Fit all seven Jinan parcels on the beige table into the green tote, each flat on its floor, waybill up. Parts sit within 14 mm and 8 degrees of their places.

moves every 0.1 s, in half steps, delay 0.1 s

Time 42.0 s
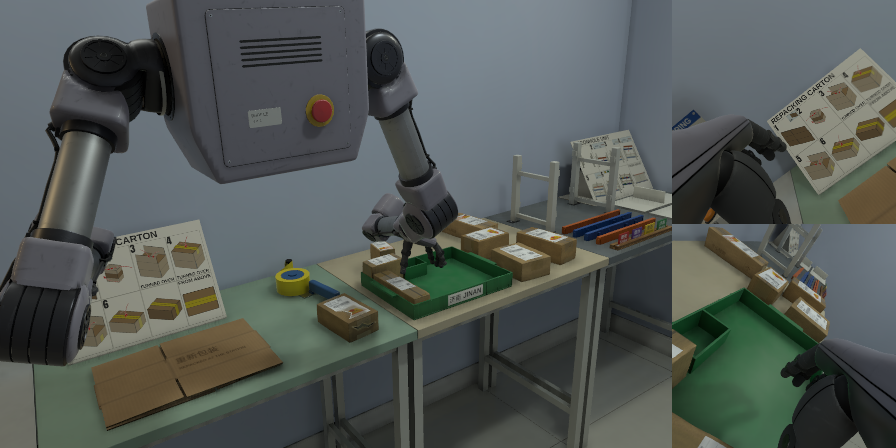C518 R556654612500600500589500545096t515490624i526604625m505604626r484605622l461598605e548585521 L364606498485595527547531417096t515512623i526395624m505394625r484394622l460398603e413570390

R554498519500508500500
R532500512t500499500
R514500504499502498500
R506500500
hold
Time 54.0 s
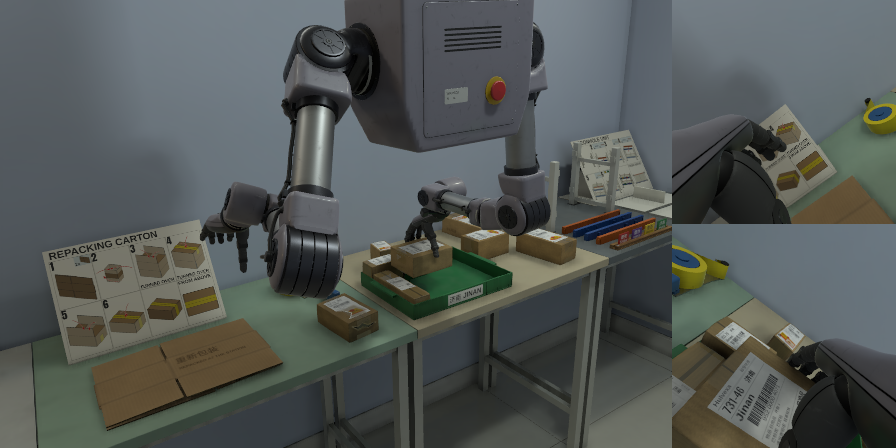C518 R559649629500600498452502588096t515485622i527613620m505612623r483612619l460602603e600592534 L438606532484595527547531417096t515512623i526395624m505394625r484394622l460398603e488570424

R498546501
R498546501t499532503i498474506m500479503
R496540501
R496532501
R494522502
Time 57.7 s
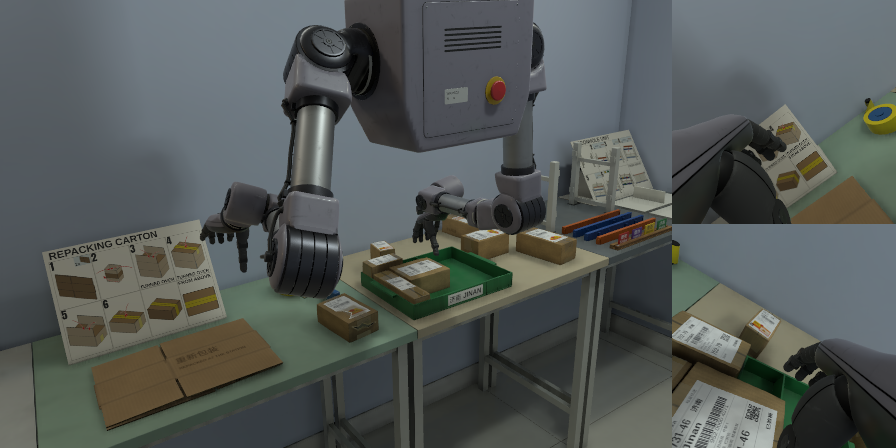C518 R564649635499600498475502597096t515484621i526610622m505610623r483611619l460603603e599592537 L438606533485595527547531417096t515512623i526395624m505394625r484394622l460398603e488570424

R535500531502540499500t500493496i500498501m500498501r500496502l500499501
R536500532502540499500t500494498i500499502
R533500532502540499500t500496499i500500501
R533500532500540497500t500502502i500497501m500497502
R533500532502540499500t500504502r500499500
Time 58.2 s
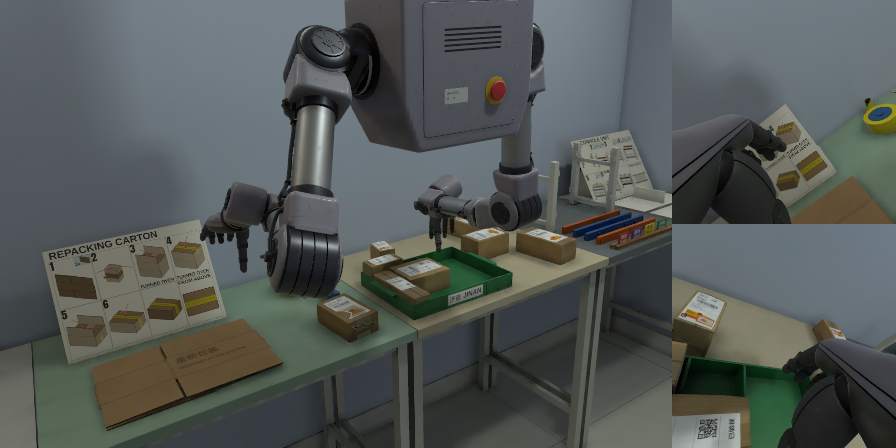C518 R573649643499600499511501599096t515484621i526608623m505609624r484607621l460602603e599592542 L438606533485595527547531417096t515512623i526395624m505394625r484394622l460398603e488570424

R535500531502540499500t500506503i500498501m500499500
R536500532500540500500t500520504i499490504m500495501
R535500534500540500500t499500500i500501500m500499500
R535498534502540499500t500503501i500499501m500498501
R535500531500540497500t500492499i500504499m500501500r500499500l500499500
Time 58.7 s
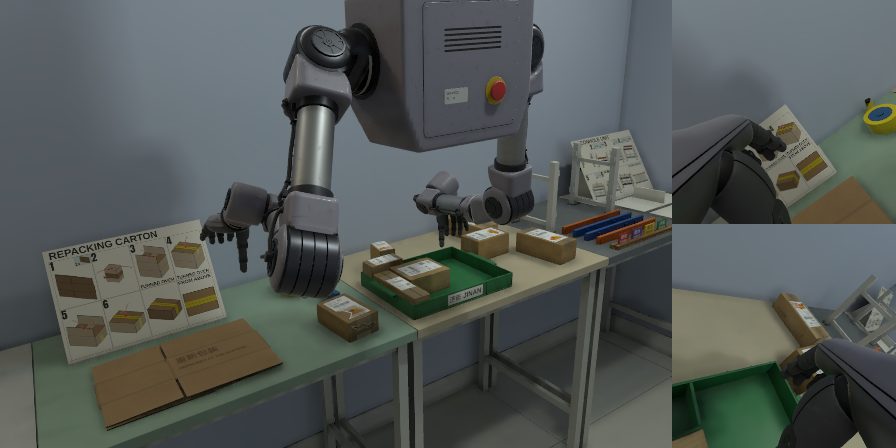C518 R582649652499600499546501589095t515494624i526603625m505605625r484606621l460602603e598591552 L438606533484595527547531417096t515512623i526395624m505394625r484394622l460398603e488570424

R535500531500538497500t500496499i500502499m500502500r500501500l500501500
R535500531499540498500r500501500l500501500
R535498531500540500500m500501500l500500501
R529498528502536499500l500499500
R525500523500530497500
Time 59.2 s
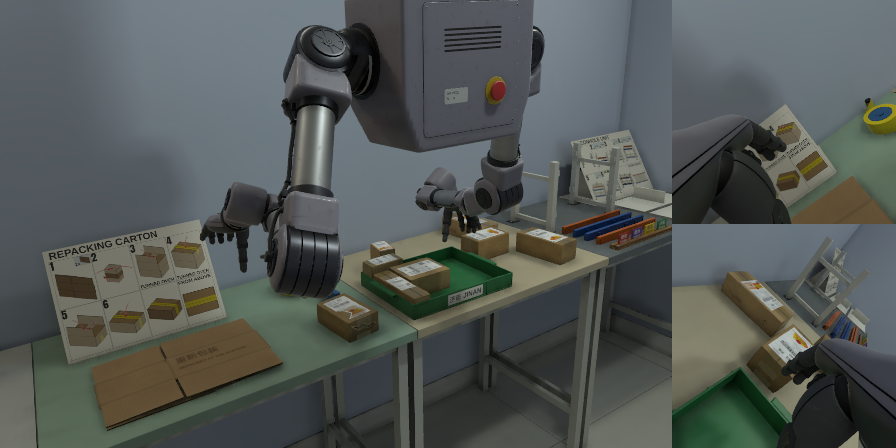C518 R591649660499600500574501567096t515488623i526605624m505606625r484607621l460601603e596589563 L438606533484595527547531417096t515512623i526395624m505394625r484394622l460398603e488570424

R517500517500522497500l500501500
R512500511500514500500l500499501
R507500505
Rl500501500
hold
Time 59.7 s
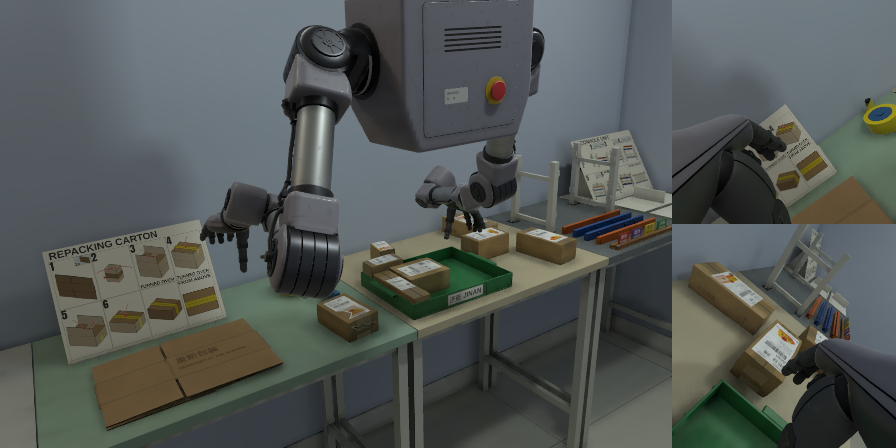C518 R594649663500600500583500556096t515488623i526605624m505606625r484607621l461601604e594586570 L438606533485595527547531417096t515512623i526395624m505394625r484394622l460398603e488570424

hold
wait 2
B504496500
B511489500
B519479500
B527470500
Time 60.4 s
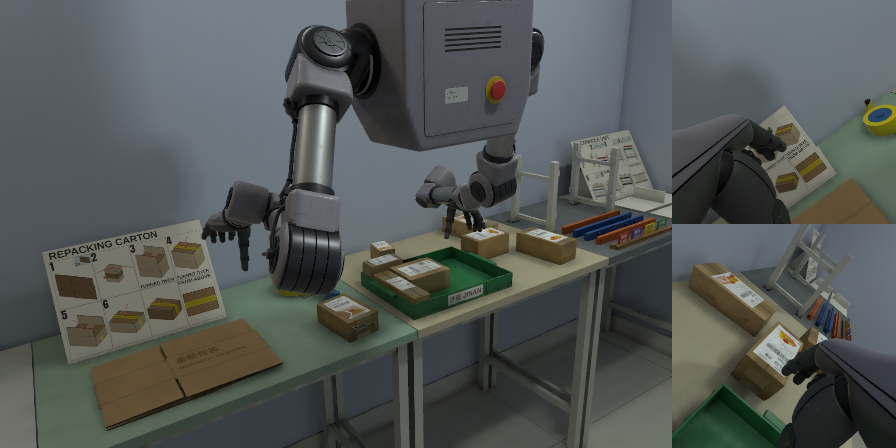C518 R595649666500600500583500556096t515488623i526605624m505606625r484607621l460601604e594586572 L439606536485595527547531417096t515512623i526395624m505394625r484394622l460398603e489570427

B533462500
B538457500
B543452500
B545450500
B547448500
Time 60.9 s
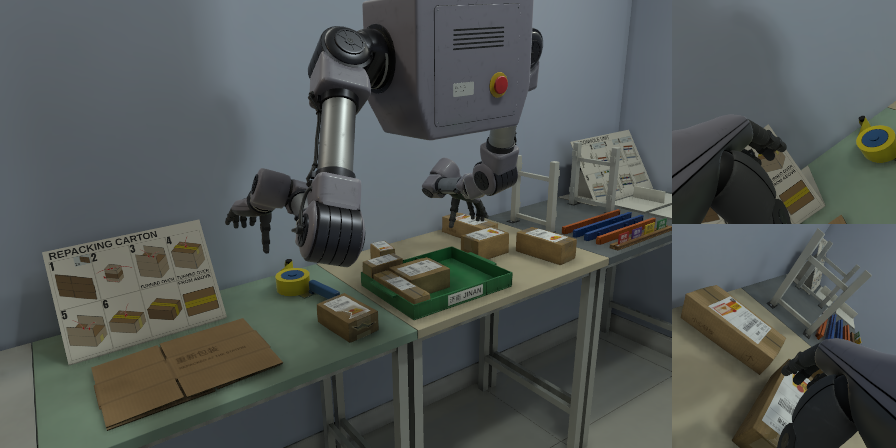C518 R604649693500600500583500556096t515488623i526605624m505606625r484607621l460601604e603586597 L448606563485595527547531417096t515512623i526395624m505394625r484394622l460398603e497570451

B547448500
B544451500
B540455500
B536460500
B531466500
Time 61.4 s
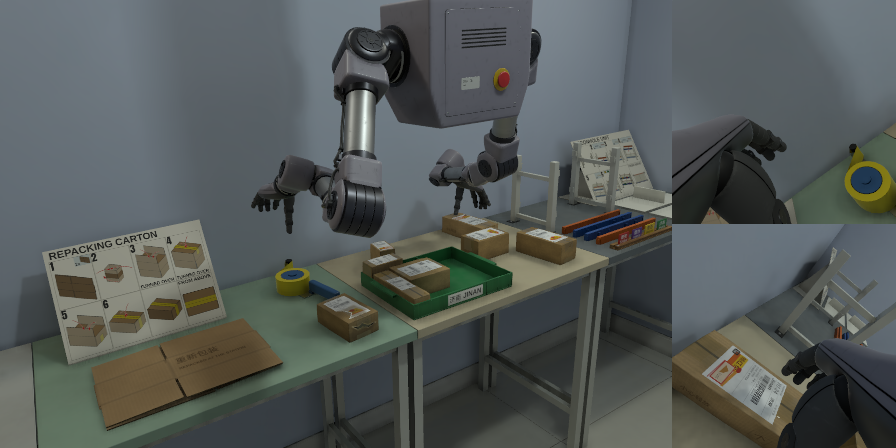C518 R615649726500600500583500556096t515488623i526605624m505606625r484607621l460601604e614586630 L459606595485595527547531417096t515512623i526395624m505394625r484394622l460398603e508570484

B524473500
B516482500
B507491500
hold
hold
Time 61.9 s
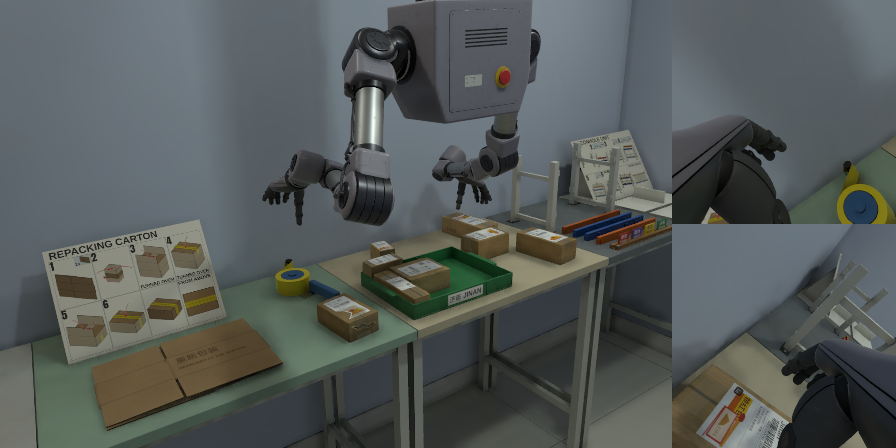C518 R620649739500600500583500556096t515488623i526605624m505606625r484607621l460601604e619586646 L464606609484595527547531417096t515512623i526395624m505394625r484394622l460398603e513570500

hold
hold
hold
hold
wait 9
R500508500
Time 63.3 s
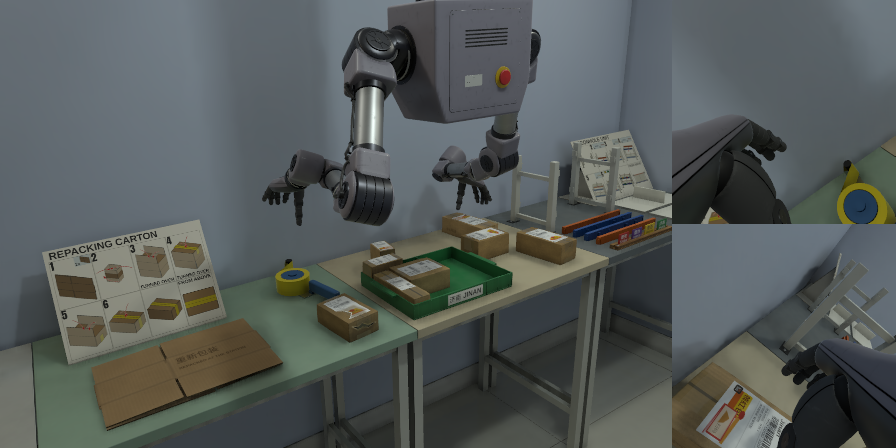C518 R620649738500600500583500556096t515488623i526605624m505606625r484607621l460601604e619586646 L464606608485595527547531417096t515512623i526395624m505394625r484394622l460398603e513570500

R500518500
R500532500
R502546499
R502554499
R501556502
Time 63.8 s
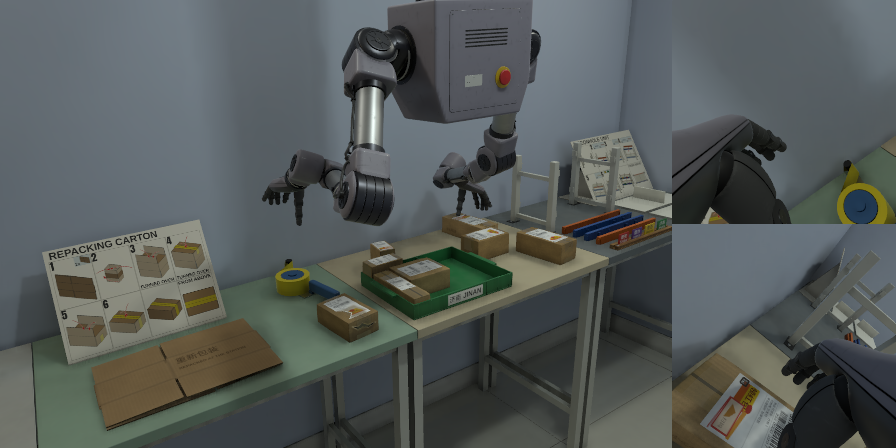C518 R620656738500600500583500556096t515488623i526605624m505606625r484607621l460601604e617586647 L464606608484595527547531417096t515512623i526395624m505394625r484394622l460398603e513570500

R500546503
R500536500
R499522498
R499512498
R500504500
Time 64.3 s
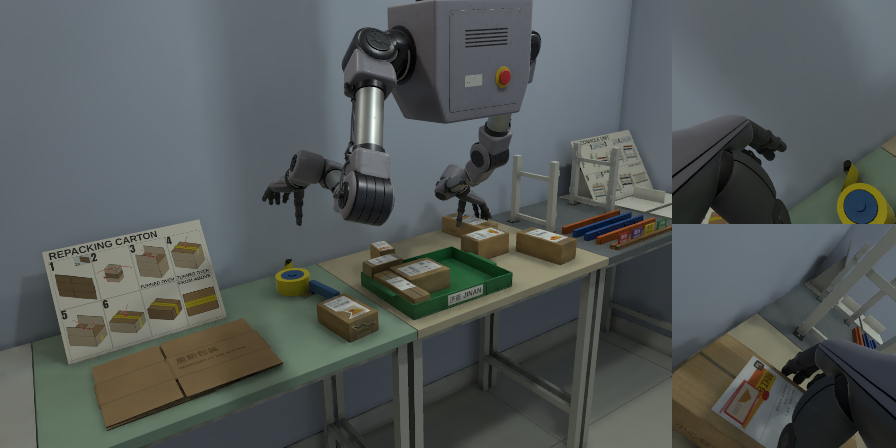C518 R620666738500600500583500556096t515488623i526605624m505606625r484607621l460601604e613584651 L464606608484595527547531417096t515512623i526395624m505394625r484394622l460398603e513570500

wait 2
Rt500503501i499492501m500497500r500496500l501497502
Rt500504501i499491501m500495500r501494500l501496502
Rt500504501i499492501m500495500r501494500l501496502
Rt500505500i499494500m500495500r501494500
Rt500506500i500499500m500495500r501494500
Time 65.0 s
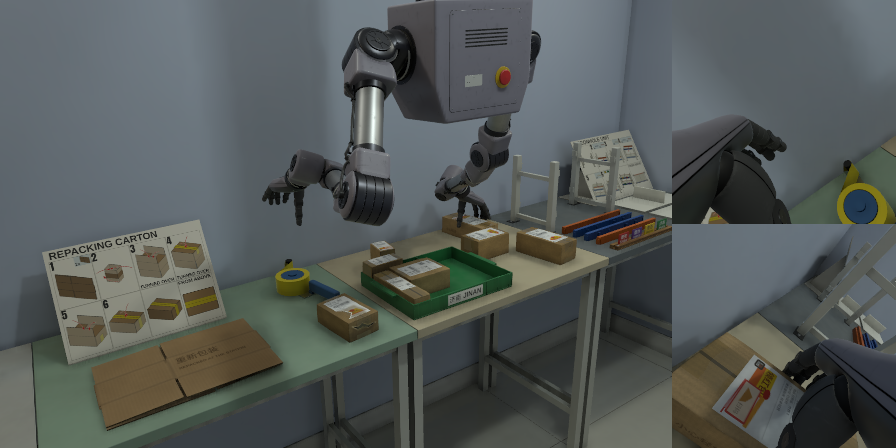C518 R620666738500600500583500556092t515492624i525597625m505602625r484601621l461597606e613584651 L464606608485595527547531417096t515512623i526395624m505394625r484394622l460398603e513570500

Rt500505500m500495500r501494500l500498501
Rt500500501m500495500r501494500
R500500500t500499500m500495500r500499500l501497501
Rt500510501i500495501m500499500r500498501l501496502
Rt501530500i499486501m500496500r500497501l501496502
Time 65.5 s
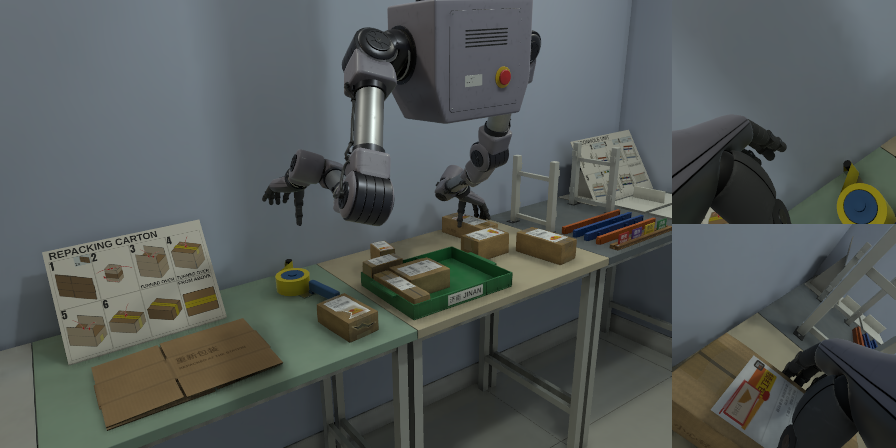C518 R620666739500600500583500556087t515494624i525596625m505595625r485595621l462594607e613584651 L464606608485595527547531417096t515512623i526395624m505394625r484394622l460398603e513570500

Rt502545497i498478501m500490500r500494501
Rt503548494i498474500m500487500
R501498502i498473500r500493500
R501492502m500486499
R501476502
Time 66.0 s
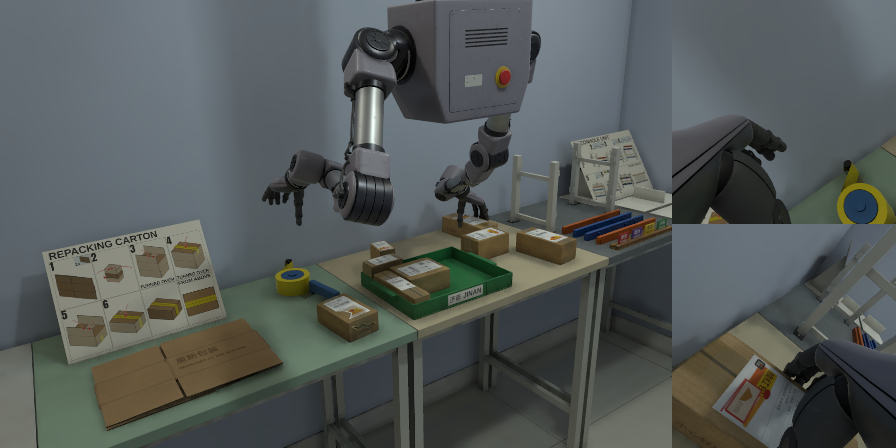C518 R620666738500600500583500556081t515500625i525595625m505596625r485596622l463590609e613584651 L464606608484595527547531417096t515512623i526395624m505394625r484394622l460398603e513570500

R501452502r501492501
R498428501
R499410498500498500500
R498408491500492500500
R496424480500486500500
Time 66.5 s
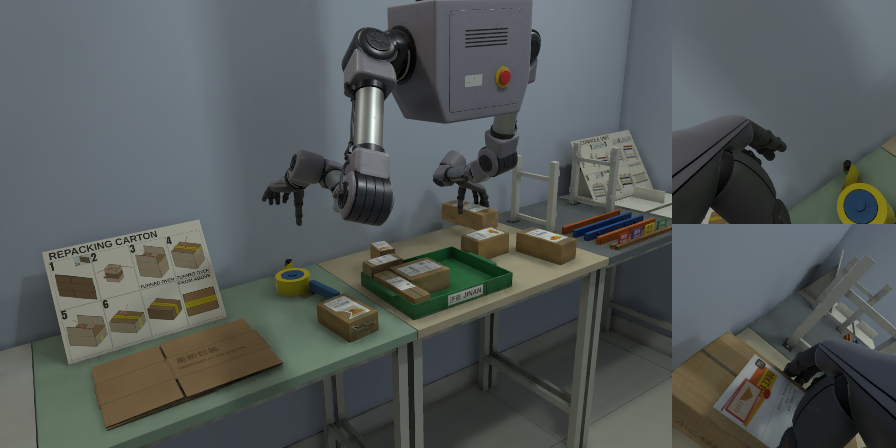C518 R620650738500600500582500557081t515500625i525595625m505596625r485596622l463589609e618586646 L464606608485595527547531417096t515512623i526395624m505394625r484394622l460398603e513570500

R493448464500478500500
R489474451500470500500
R487490442500464500500
R486496438500462500500r500493500l499501500
R487498440498462501500
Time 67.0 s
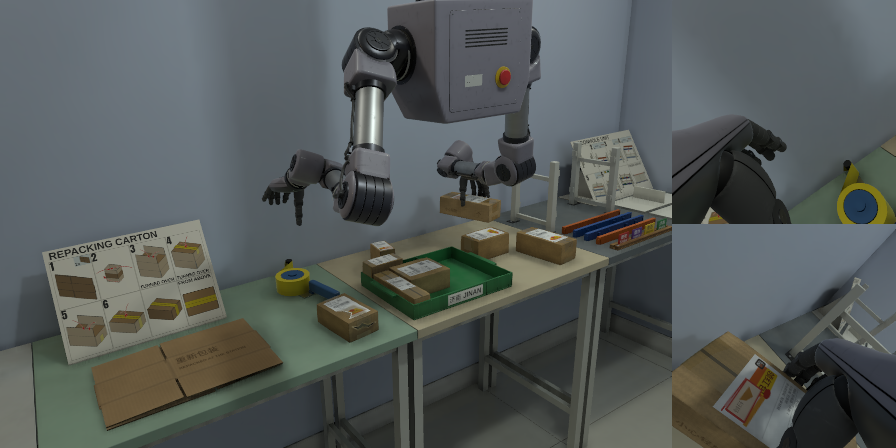C518 R617641726500600500566500575081t515500625i525595625m505596625r485596622l463589609e627590632 L464606608485595527547531417096t515512623i526395624m505394625r484394622l460398603e513570500

R487498440498462501500
R487498437500462500500l499500500
R485498437500460500500r501492501l499500500
R486498438500460500500i498472499l499500500
R486498438500460500500i498472499l499500500
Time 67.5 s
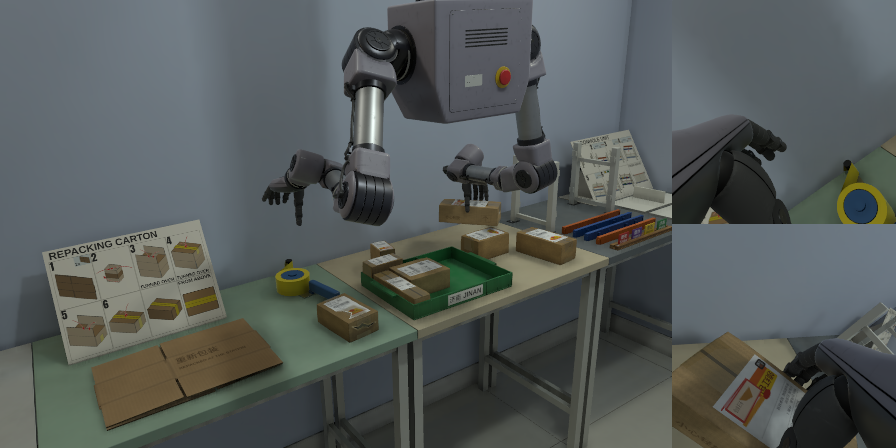C518 R613641710500600500535500594081t515500625i525595625m505596625r485596622l463591609e635591613 L464606608485595527547531417096t515512623i526395624m505394625r484394622l460398603e513570500

R487498437498462501500i498472499r501493500l499500500
R486498435498462501500i498473499l498500500
R487498437498462501500l498500500
R486498438498462501500l498500500
R486498438500462500500r501492501l498499500
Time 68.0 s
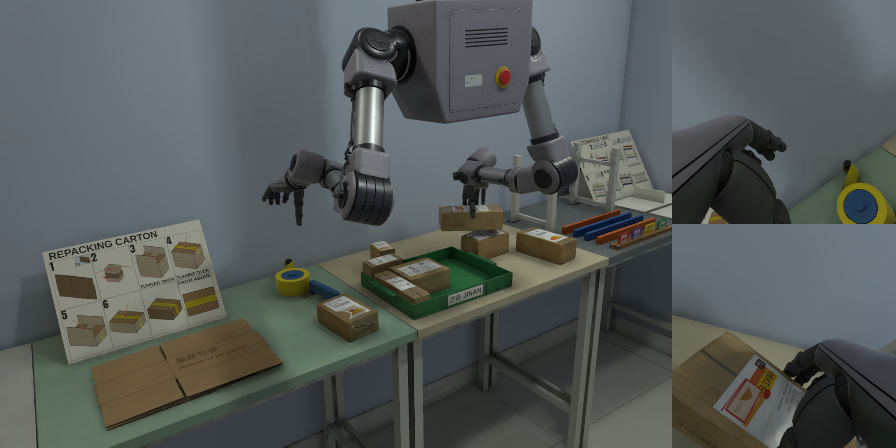C518 R610641694500600500501500600081t515500625i525595625m505596625r485596622l463591608e641588596 L464606608485595527547531417096t515512623i526395624m505394625r484394622l460398603e513570500

R486498438501462502500l498499500
R486500438500462503500l498500500
R486500438498460501500r501493500l498500500
R487498442498464501500l500499501
R488498447498468501500
